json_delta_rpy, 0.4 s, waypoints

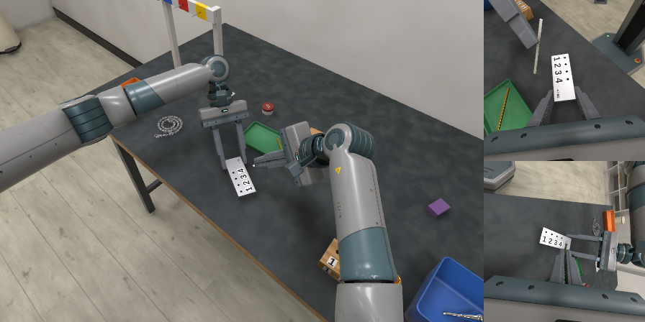R 706 133 885, -10 68 -72, 25 72 65, 3. L 702 233 800, -23 -53 -82, -91 41 0, 50. Camera 344 -168 1466, 44 45 -78, 72 -69 1

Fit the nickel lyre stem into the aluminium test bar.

{"right": {"position": {"x": -32.7, "y": 12.6, "z": 11.0}, "rotation": {"roll": -17.8, "pitch": 31.7, "yaw": -34.1}, "grip": 0.00}, "left": {"position": {"x": -0.4, "y": -0.1, "z": 0.4}, "rotation": {"roll": 0.4, "pitch": 0.0, "yaw": 0.3}, "grip": 0.31}}
